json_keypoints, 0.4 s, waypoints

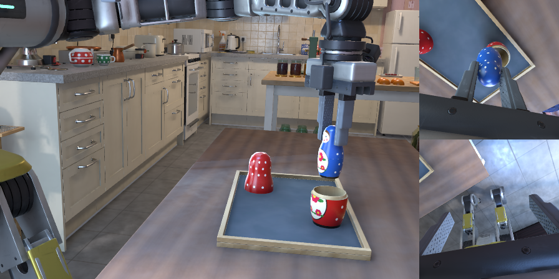R 387 -113 1148, 0 0 -100, 0 -100 0, 110. L 549 288 953, -1 0 -100, 81 -58 -1, 30. Base. Camera 714 -420 1104, -47 85 -23, 87 49 3
{"right": {"points": [386.7, -113.4, 1268.4, 386.7, -48.4, 1148.4, 386.8, -178.4, 1148.4]}, "left": {"points": [550.4, 287.4, 1072.6, 569.9, 273.2, 952.5, 529.1, 302.4, 952.8]}, "base": [0.0, 0.0, 0.000]}

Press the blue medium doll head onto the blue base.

{"right": {"points": [387.2, -113.5, 1267.4, 387.1, -48.4, 1147.5, 387.1, -178.4, 1147.4]}, "left": {"points": [556.7, 266.5, 1064.6, 565.5, 261.3, 944.6, 548.2, 272.1, 944.7]}, "base": [-0.1, 0.0, 0.000]}
